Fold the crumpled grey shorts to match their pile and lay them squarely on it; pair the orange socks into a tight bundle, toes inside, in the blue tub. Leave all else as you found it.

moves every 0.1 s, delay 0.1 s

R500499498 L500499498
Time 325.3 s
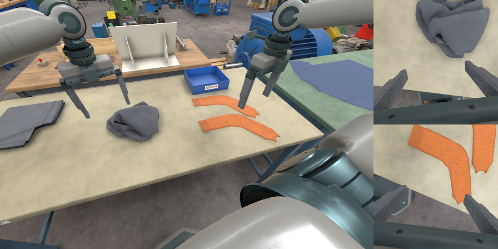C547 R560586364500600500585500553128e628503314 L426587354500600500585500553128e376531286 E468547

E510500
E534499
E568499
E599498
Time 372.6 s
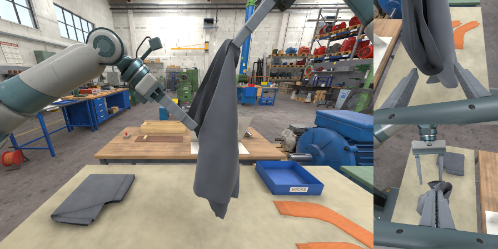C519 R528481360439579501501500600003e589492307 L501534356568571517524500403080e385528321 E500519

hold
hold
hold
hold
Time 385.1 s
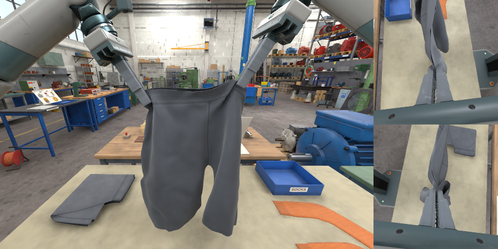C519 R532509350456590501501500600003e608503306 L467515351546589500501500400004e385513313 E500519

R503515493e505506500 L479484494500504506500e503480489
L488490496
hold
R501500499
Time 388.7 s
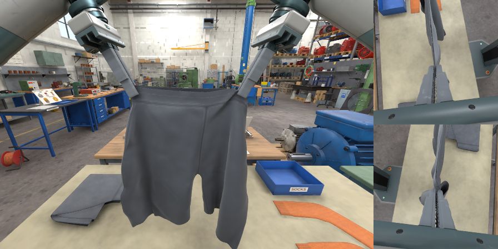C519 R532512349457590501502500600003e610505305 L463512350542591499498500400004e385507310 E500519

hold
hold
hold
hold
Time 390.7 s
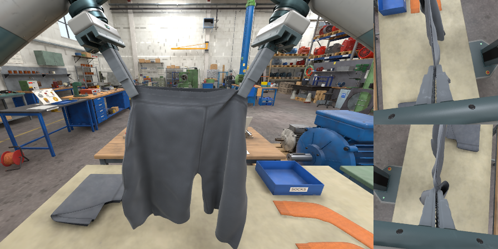C519 R532512349457590501502500600003e610505305 L463512350542591499498500400004e385507310 E500519

hold
hold
hold
hold
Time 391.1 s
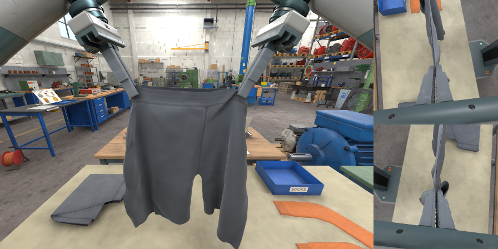C519 R532512349457590501502500600003e610505305 L463512350542591499498500400004e385507310 E500519

hold
hold
hold
R492504500500500503500 L501489501500500497500
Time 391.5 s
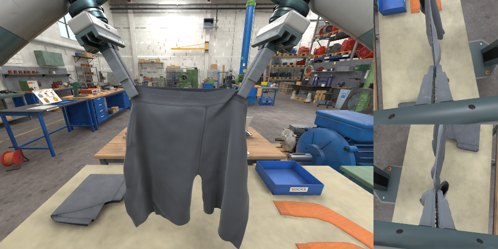C519 R532512349457590501502500600003e610505305 L463512350542591499498500400004e385507310 E500519

R482509503500500505500 L503478503500500494500
R475513505500500508500 L505469504500500491500
R471514505500499509500 L505467505500500490500
R471515505500500509500 L505466505500500489500
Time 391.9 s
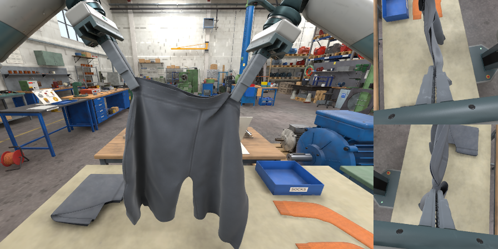C519 R526516351452588501501500600003e611508308 L464504352549587499498500400004e388506311 E500519

R471514505500500509500e500516510 L505465505500499489500
R471515505500500509500e500516510 L506465505501499489500
R471515505500500510500e501517510 L506465504501500489500
R471515505500500510500 L505465505501500489500
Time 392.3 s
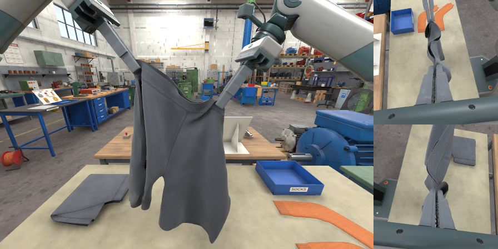C519 R516521353444583501501500600003e611513311 L465494354559581499498500400004e391503311 E500519

R471515506500500510500 L505465505500500489500
R471515506500500510500 L505464505500500490500e517487499
R471515505500500509500 L505464505500500490500e518486498
R471515505500500509500 L505464504500500489500
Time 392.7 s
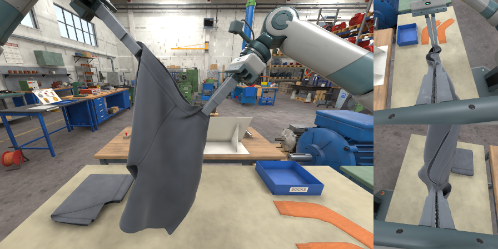C519 R506527356434575501501500600003e611519314 L467481356569573499498500400004e395499310 E500519

R473514504501500509522 L505467504500499490500
R480510503 L503475503501499492500
L502485501
R495501499
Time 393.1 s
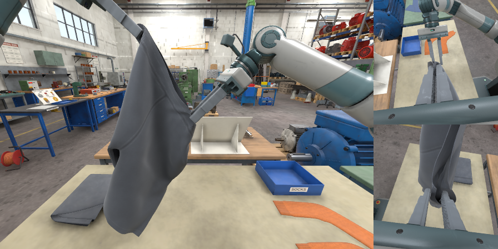C519 R500530357430571501501500600025e610524317 L468474358574567499499500400004e399496310 E500519

R498500498500500501525 L500496498500500499500
L500498498
hold
hold
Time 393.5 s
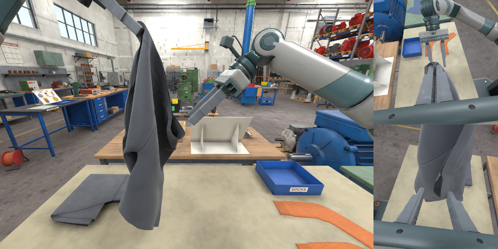C519 R500530357429571501501500600050e610524317 L468474358574567499499500400004e400496310 E500519

R503500499500500500508
R514503500500501501500
R526506501500502502508e522512490
R537509502500503504500e531517485
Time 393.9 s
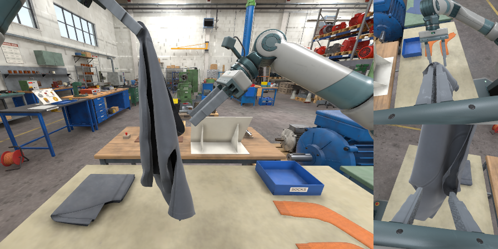C519 R503531357429570502502500600066e613526316 L468474358574567499499500400004e400496310 E500519

R542510502500503504508
R543510502500503504500
R543510502500503504508
R542511502500503504500
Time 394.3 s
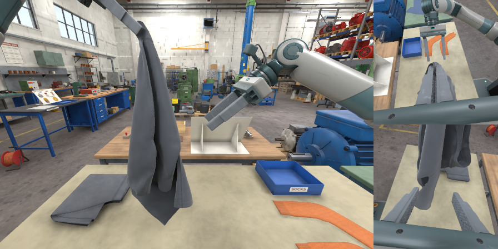C519 R516535359425566504506500600082e624532310 L468474358574567499499500400004e400496310 E500519

R542510502500503504508e530521479
R542511502501503504500e529520478
R541510502501503504500e526519479
R529507501e518514485
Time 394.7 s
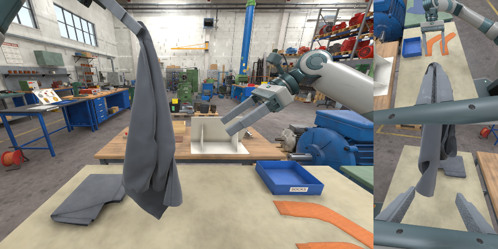C519 R530539360422563507509500600090e634539302 L468474358574567499499500400004e400496310 E500519

R516503500
R505501499
hold
hold
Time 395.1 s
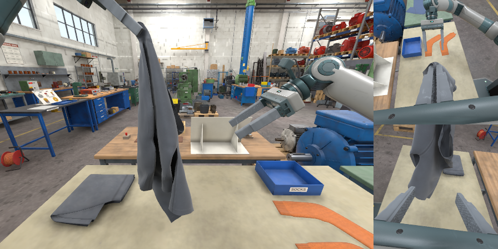C519 R534540360422562508510500599090e636541300 L468474358574567499499500400004e399496310 E500519

hold
hold
hold
hold
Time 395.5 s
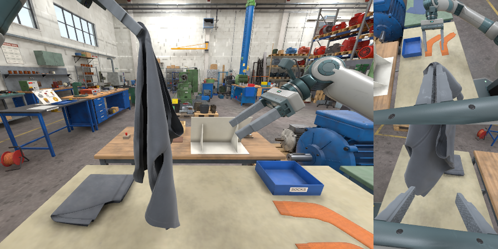C519 R534540360422562508510500599090e636541300 L468474358574567499499500400004e399496310 E500519

R498498499
hold
hold
R499499499
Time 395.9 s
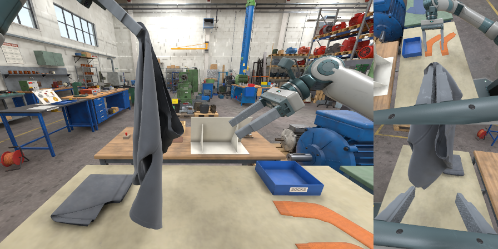C519 R534540360422562508510500599090e636541300 L468474358574567499499500400004e399496310 E500519

hold
hold
hold
hold
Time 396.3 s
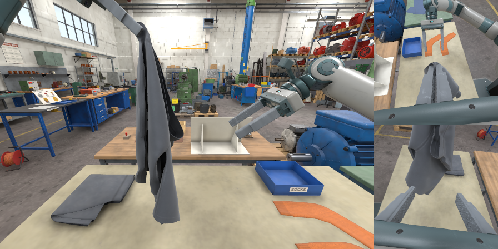C519 R534540360422562508510500599090e636541300 L468474358574567499499500400004e399496310 E500519

hold
hold
hold
hold
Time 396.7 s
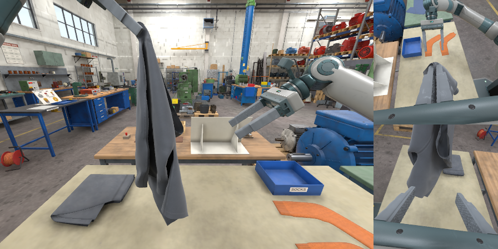C519 R534540360422562508510500599090e636541300 L468474358574567499499500400004e399496310 E500519

hold
hold
hold
hold
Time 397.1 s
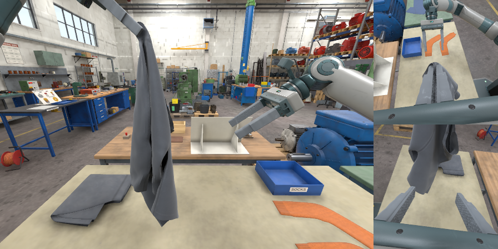C519 R534540360422562508510500599090e636541300 L468474358574567499499500400004e399496310 E500519

hold
hold
hold
hold
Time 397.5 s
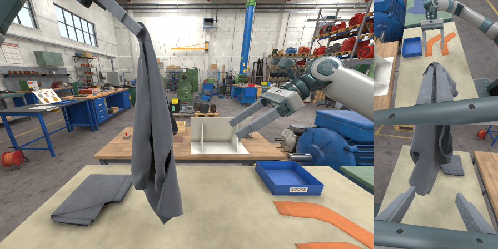C519 R534540360422562508510500599090e636541300 L468474358574567499499500400004e399496310 E500519

hold
hold
hold
hold
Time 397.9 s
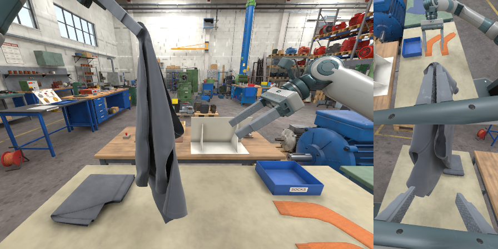C519 R534540360422562508510500599090e636541300 L468474358574567499499500400004e399496310 E500519

hold
hold
hold
hold
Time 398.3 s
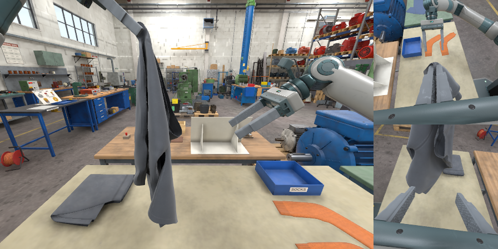C519 R534540360422562508510500599090e636541300 L468474358574567499499500400004e399496310 E500519

hold
hold
hold
hold
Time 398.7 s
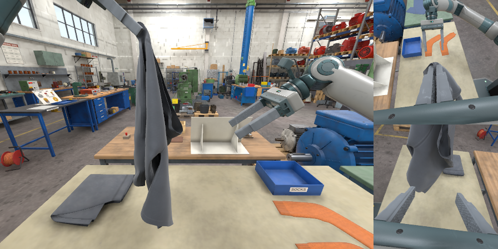C519 R534540360422562508510500599090e636541300 L468474358574567499499500400004e399496310 E500519

hold
hold
hold
hold
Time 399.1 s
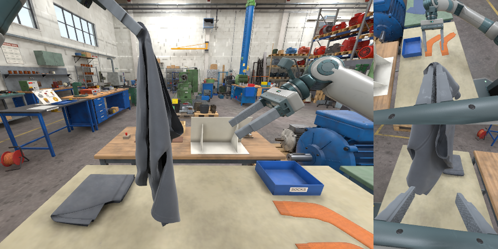C519 R534540360422562508510500599090e636541300 L468474358574567499499500400004e399496310 E500519

hold
hold
hold
hold
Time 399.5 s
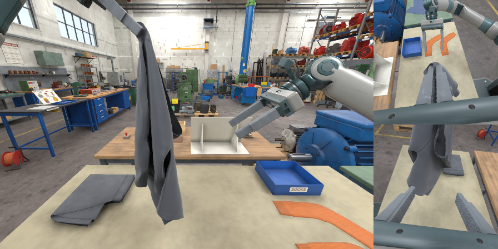C519 R534540360422562508510500599090e636541300 L468474358574567499499500400004e399496310 E500519

hold
hold
hold
hold
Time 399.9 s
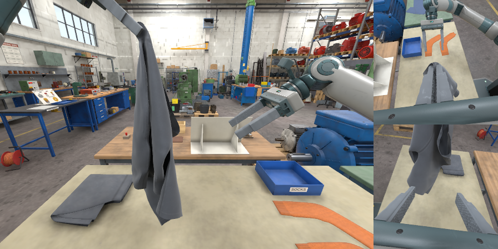C519 R534540360422562508510500599090e636541300 L468474358574567499499500400004e399496310 E500519

hold
hold
hold
hold
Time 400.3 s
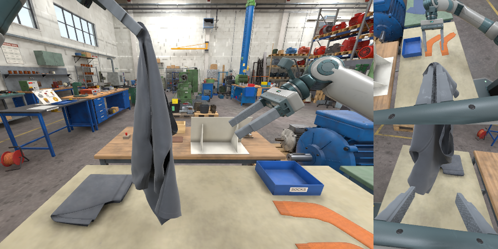C519 R534540360422562508510500599090e636541300 L468474358574567499499500400004e399496310 E500519

hold
hold
hold
hold
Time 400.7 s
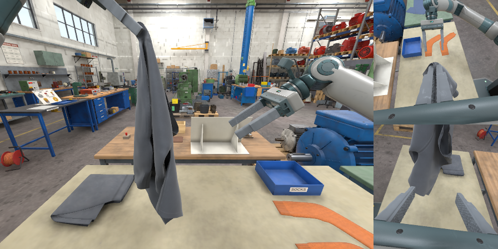C519 R534540360422562508510500599090e636541300 L468474358574567499499500400004e399496310 E500519

hold
hold
hold
hold
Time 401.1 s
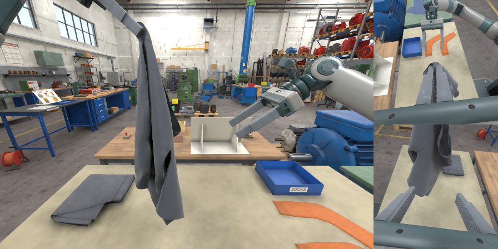C519 R534540360422562508510500599090e636541300 L468474358574567499499500400004e399496310 E500519

hold
hold
hold
hold
